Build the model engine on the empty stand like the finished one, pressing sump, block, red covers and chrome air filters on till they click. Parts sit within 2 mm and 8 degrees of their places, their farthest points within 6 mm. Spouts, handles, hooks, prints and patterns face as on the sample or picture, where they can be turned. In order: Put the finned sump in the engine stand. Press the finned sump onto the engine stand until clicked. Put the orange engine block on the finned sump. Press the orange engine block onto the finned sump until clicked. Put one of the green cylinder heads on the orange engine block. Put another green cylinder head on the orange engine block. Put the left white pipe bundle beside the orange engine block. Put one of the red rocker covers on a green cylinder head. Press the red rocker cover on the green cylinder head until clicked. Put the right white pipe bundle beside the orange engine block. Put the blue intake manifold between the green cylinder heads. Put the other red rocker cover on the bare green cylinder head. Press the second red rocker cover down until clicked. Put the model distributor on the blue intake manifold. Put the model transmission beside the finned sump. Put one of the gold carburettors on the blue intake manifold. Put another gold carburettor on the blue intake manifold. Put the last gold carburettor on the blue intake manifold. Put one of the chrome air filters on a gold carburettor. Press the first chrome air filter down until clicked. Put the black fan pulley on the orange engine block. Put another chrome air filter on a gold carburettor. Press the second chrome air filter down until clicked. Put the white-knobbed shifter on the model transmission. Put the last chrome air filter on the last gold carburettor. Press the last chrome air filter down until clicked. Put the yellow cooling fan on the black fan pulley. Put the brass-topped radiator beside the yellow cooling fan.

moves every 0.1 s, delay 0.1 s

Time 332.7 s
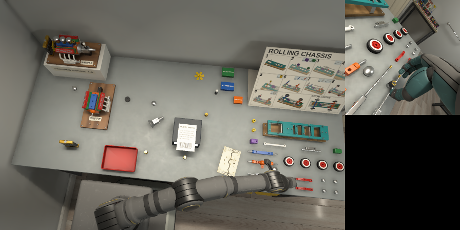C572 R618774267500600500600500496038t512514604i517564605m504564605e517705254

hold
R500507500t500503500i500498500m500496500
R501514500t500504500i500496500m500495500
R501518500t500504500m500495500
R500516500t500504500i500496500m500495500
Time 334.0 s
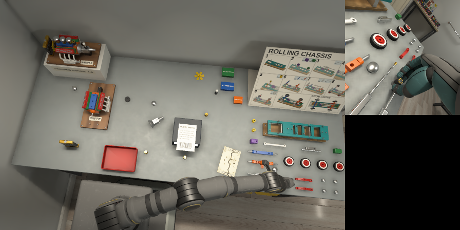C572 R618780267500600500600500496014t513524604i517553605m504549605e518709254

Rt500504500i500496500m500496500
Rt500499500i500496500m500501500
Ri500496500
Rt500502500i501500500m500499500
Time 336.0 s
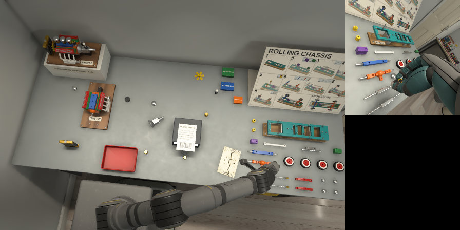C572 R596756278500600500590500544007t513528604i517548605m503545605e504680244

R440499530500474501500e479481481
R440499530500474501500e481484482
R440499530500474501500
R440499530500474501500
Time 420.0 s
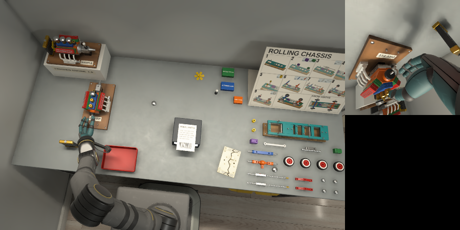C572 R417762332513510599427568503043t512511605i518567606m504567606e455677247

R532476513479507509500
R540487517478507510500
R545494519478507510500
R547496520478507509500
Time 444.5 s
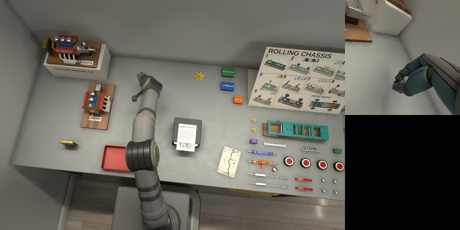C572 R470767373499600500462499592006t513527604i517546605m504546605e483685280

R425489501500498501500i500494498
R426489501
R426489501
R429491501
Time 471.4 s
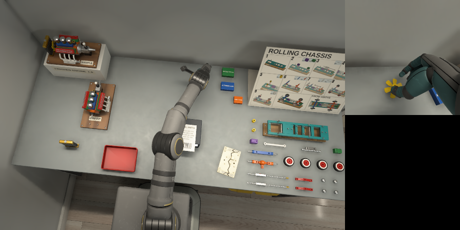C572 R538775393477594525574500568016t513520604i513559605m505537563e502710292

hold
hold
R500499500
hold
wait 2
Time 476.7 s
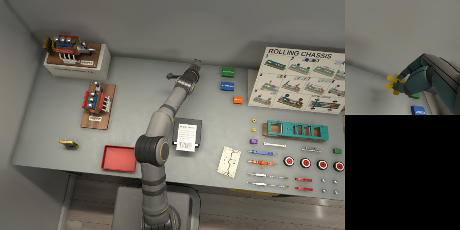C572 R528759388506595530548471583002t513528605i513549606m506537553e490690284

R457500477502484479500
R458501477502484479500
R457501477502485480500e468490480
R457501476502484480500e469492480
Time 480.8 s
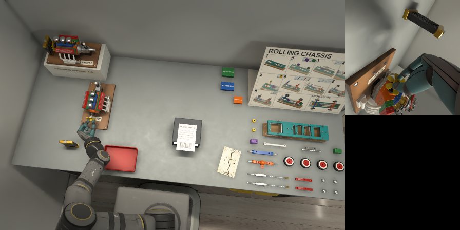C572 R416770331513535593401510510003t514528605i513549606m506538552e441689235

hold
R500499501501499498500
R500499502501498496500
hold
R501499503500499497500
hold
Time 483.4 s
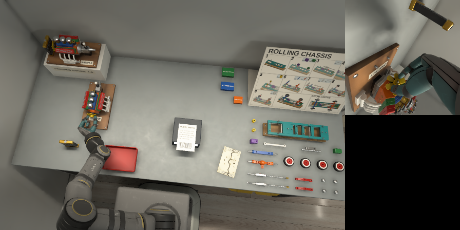C572 R416770335513534593401514509013t513521605i513556606m506538553e441690238

Rm500499506
Rm500500505
hold
R501499499
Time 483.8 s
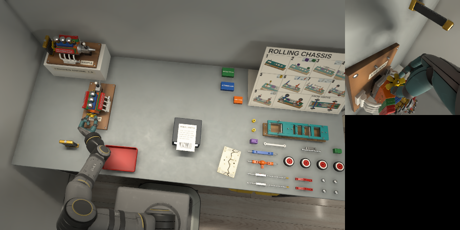C572 R416770335513534593401514509016t513519605i513559606m506536561e441690238

R501499498
R501499494
R500500490
R500500487
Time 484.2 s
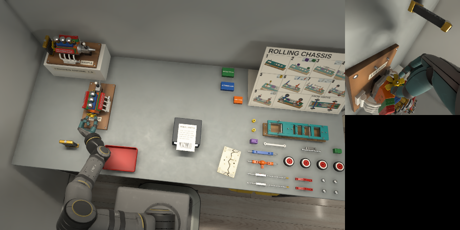C572 R416770334513534593401514509016t513519605i513559606m506536562e441690237

R499500486
R500500490
hold
hold
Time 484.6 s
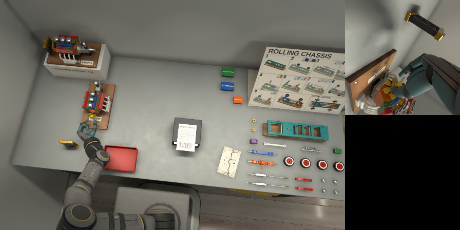C572 R416770330513534593401514509016t513519605i513559606m506536562e441689234

R501499500
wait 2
Rt500499500i500501500m500500501
Rt500493501i500509501m499501510
Rt500483501i501520501m498511528
Rt500475499i502524499m497535539
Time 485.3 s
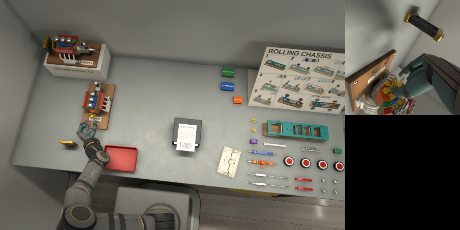C572 R416770330513534593401514509018t513518605i513561606m505536564e441689234

Rt500476498i502521497m498546533
Ri504512497m500542516
Rm501525503
Rm501512499
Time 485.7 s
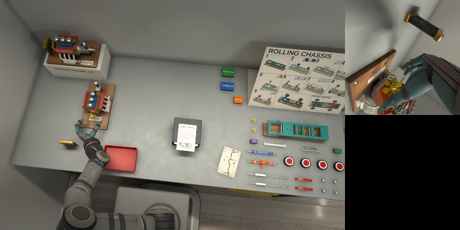C572 R416770330513534593401514509078t512492604i515587605m503578606e441689234

hold
hold
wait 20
Rt500504501i500499501m500496500
R501496500498500499500i500496501
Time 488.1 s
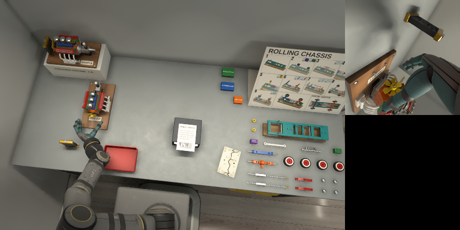C572 R416770330513534593401514509081t512489603i518589604m504590605e441689234

R500491498495501498500
R497485496489501496500
R494482494484502494500
R490483491480503493500
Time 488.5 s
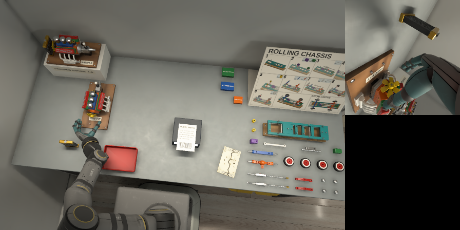C572 R415768329515539591402517508080t512493604i518585605m504586605e444685233

R487486488478505493500
R484489486476505494500
R483491485475506495500
R483491485475506498500
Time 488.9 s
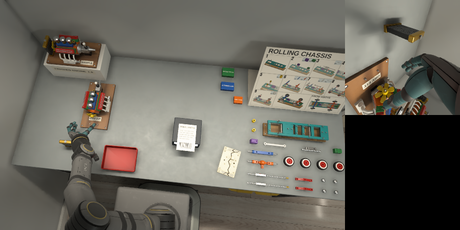C572 R412764325522556580404526508080t513493604i518585605m504586605e453676236

R483491485475507500500
R483491486476507503500
R483492486476506505500
R484492487476506508500
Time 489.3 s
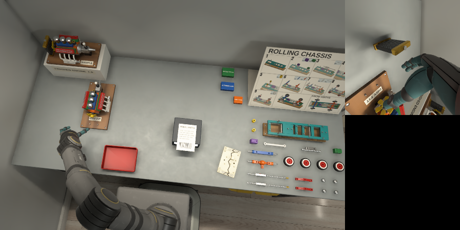C572 R406762319528577557405529507080t513493604i518585605m504586605e460672244

R485493487476506510500
R486493487477505512500
R487494488478505513500
R488495488478504514500
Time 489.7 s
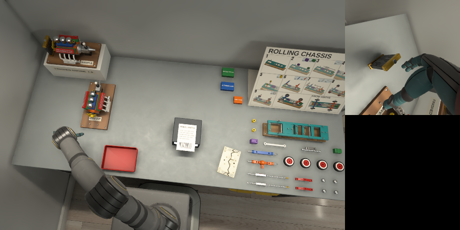C572 R400761314522592534402521507080t513493604i518585605m504586605e465672252

R488495489479503515500
R489497490480503515500
R491499492482502513500
R494502494486502510500
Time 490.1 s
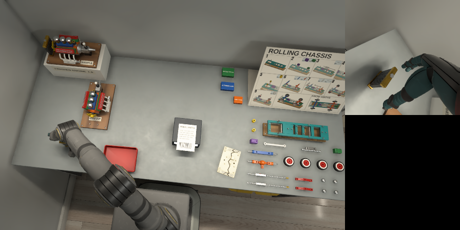C572 R396760309508599511401507507080t513493604i518585605m504586605e469673258

R496503496491501507500
R498503498
hold
hold
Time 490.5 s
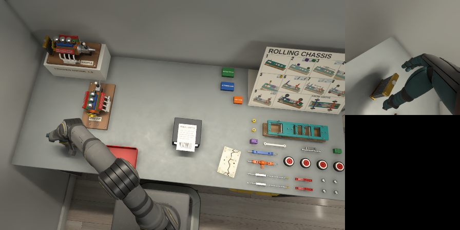C572 R394761307500600500400500508080t512493604i518585605m504586605e471675263

hold
hold
R501507500t500507500i500494500m500494500
R501515500
R501519500t500506500i500495500m500494500
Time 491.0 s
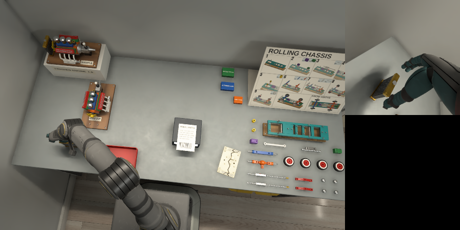C572 R394761307500600500400500508077t513495604i518583605m504585605e471675263

R502517500t500506500i500495500m500495500
Rt500506500i500494500m500495500
Rt500506500m500495500
R501501500t500506500i500495500m500495500
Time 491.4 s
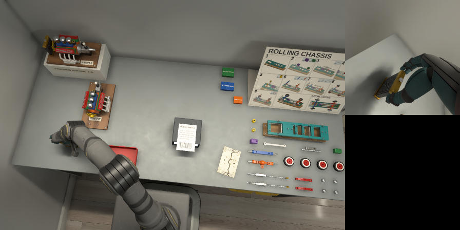C572 R394767307500600500400500508061t513503604i518576605m504577605e470677266

R501500500t500505500i500495500m500495500
Rt500500501i500499500m500495500
Rt500504500i500498500m500499500
Rt501511500i500494500m500499500
Rt501518499i500491500m500497500
Ri500490500m500495500
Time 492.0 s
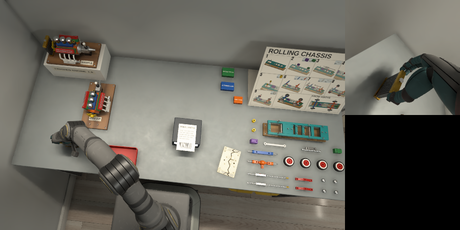C572 R394767307500600500400500508054t513506605i518573605m504573605e470677266

Ri500489500
Rm500494499
hold
R502498501t501516498m500495499
R503494502
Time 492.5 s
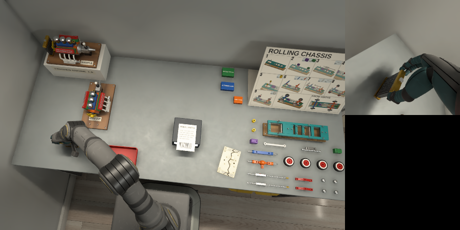C572 R394767307500600500400500508053t513507605i519572605m503572605e470677266

R509489508
R517484516i498487499m501497500
R527483527500501500500
R536484536500502500500
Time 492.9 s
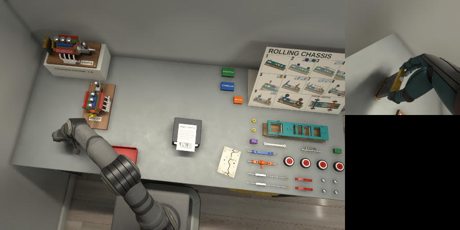C572 R397764310500600500400500508051t512508604i519573606m503570605e472676265

R541486543
R544488545500502500500
R541492541499502500500
R534498534e509505510
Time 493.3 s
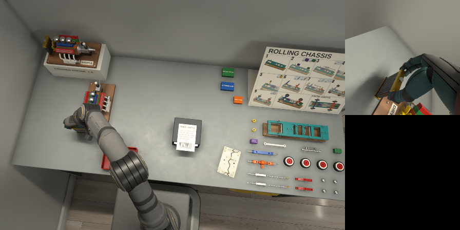C572 R409760323500600500401500510051t512508604i518573605m503570605e477676268

R524503523500502500500
R514507513
R507506506
hold
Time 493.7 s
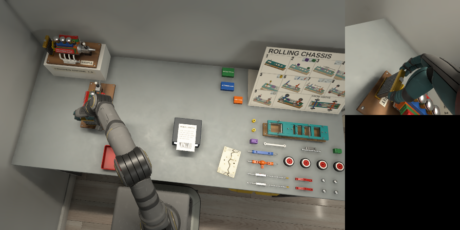C572 R417761331500600500401500512051t512508604i518573605m503570605e479677271

hold
R501500500
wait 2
Rt503515499m501499500
R501500500500500501500
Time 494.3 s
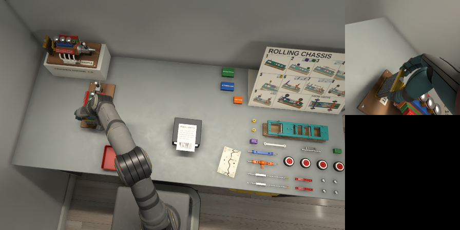C572 R417761331500600500401500512051t512508604i518573605m503570605e479678272

R501500500500501502500
R502500499500503503500
R502501499
R502502499
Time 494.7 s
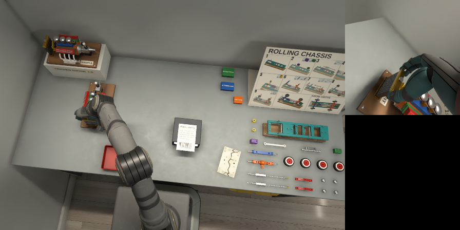C572 R417762331498600500401498514051t513508605i518573605m503570605e480678272

R501502500500500501500
hold
R501503500
R500504500
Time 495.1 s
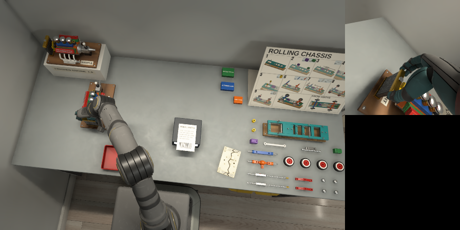C572 R417762331497600500401497515051t513508605i518573605m503570605e481678272

R501506500
R501506500
R501504500
Rt500515498i498487499
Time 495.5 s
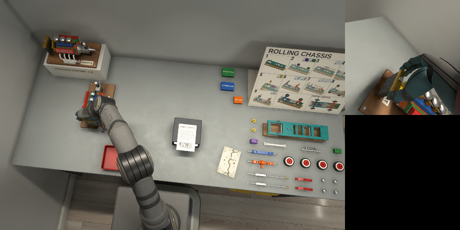C572 R417764331497600500401497515051t513508605i518573605m503570605e481678273

hold
hold
Rt501507500i499493500m501499500
R501500500t501500500i500499500m500499500
Rt500499500i500501500m500501500
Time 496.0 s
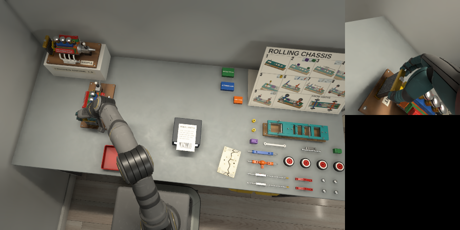C572 R417764331497600500401497515051t513509604i518574605m503570605e481678273

Rt500498500i500501500m500502500
Rt500498500i500502500m500503500
R501499500t500497500i500502500m500504500
Rt500493500i500507500m500509500
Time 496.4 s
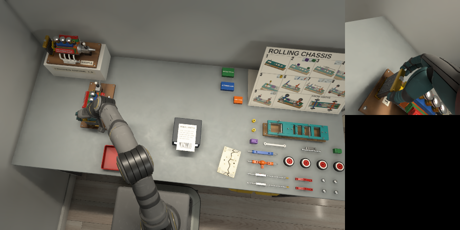C572 R417764331497600500401497515055t513506604i518576605m503572605e481679273

R501498500i500505500m500507500
R501494500i499502500
R501489500i499498500
R501485500
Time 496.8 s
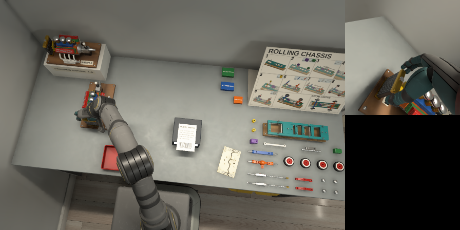C572 R417764331497600500401497515068t513500604i518581605m503579605e481678273

R501485500i500499500
R501489500
hold
hold
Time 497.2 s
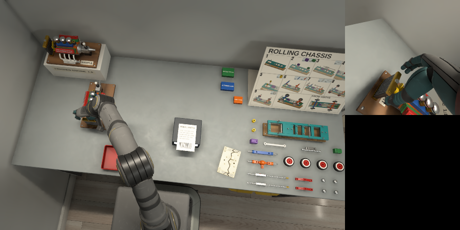C572 R417760331497600500401497515068t513499604i518580605m503580605e481677271

hold
hold
R500495498t500495500i500505500m501505500
R500489495t500490499i500510499m501510500
R499478487
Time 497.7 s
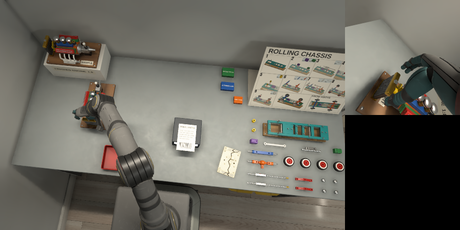C572 R417759331497600500401497515073t513497604i518583605m503582605e481676271

R499469478m500506500
R498463469
R497462465
R497468469
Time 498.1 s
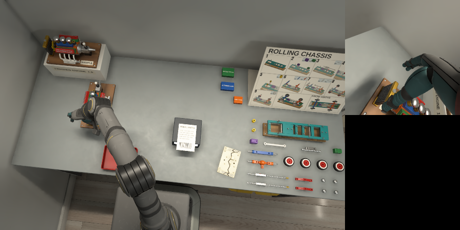C572 R416749324497600501401497515081t513489603i518590604m504590605e482671264

R498476477
R500486487
hold
hold
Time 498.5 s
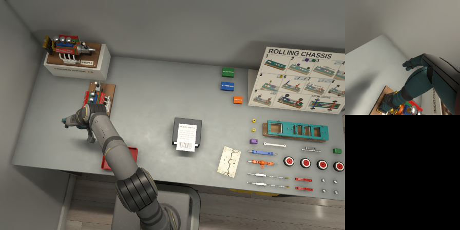C572 R415742316497600500401497515081t513489603i518590604m504590605e484666256

hold
hold
hold
hold
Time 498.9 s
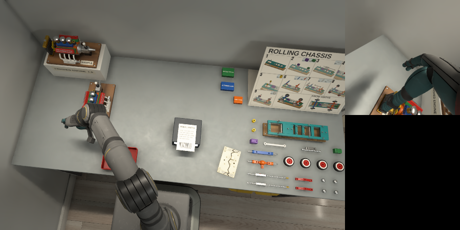C572 R416742316497600500401497515081t513489603i518590604m504590605e484666255

hold
hold
hold
hold
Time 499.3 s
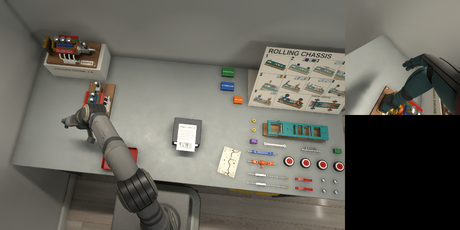C572 R416742316497600500401497515081t513489603i518590604m504590605e484666255

done
